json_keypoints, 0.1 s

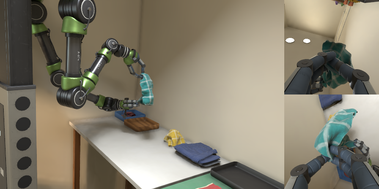R 483 -219 1197, 53 -18 -83, -77 31 -56, 0, tips 0 -8 146, 12 4 148, -12 4 147. L 496 -181 1024, -18 -94 28, 96 -23 -17, 0, tips 0 2 145, 12 0 146, -12 -5 148. Base. Camera -501 -1237 1376, 69 70 -20, 72 -69 6
{"right": {"points": [418.9, -197.5, 1296.5, 490.4, -222.1, 1202.8, 475.0, -215.9, 1191.6], "thumb": [0.0, -8.3, 146.3], "index": [11.5, 4.0, 148.2], "middle": [-11.5, 3.9, 147.1]}, "left": {"points": [517.0, -68.0, 990.3, 505.1, -183.6, 1022.0, 485.9, -179.0, 1025.3], "thumb": [0.0, 2.1, 145.1], "index": [11.5, 0.1, 145.7], "middle": [-11.5, -5.2, 147.6]}, "base": [0.0, 0.0, 0.000]}

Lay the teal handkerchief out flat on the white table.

{"right": {"points": [415.9, -207.5, 1291.2, 486.6, -230.0, 1196.4, 471.2, -223.5, 1185.4], "thumb": [0.0, 10.5, 136.4], "index": [11.5, -12.8, 139.5], "middle": [-11.5, -9.6, 140.4]}, "left": {"points": [529.9, -56.7, 999.3, 503.4, -172.0, 1021.4, 484.5, -165.6, 1023.4], "thumb": [0.0, -23.8, 128.2], "index": [11.5, 18.5, 135.3], "middle": [-11.5, 18.2, 134.8]}, "base": [0.0, -0.2, 0.000]}
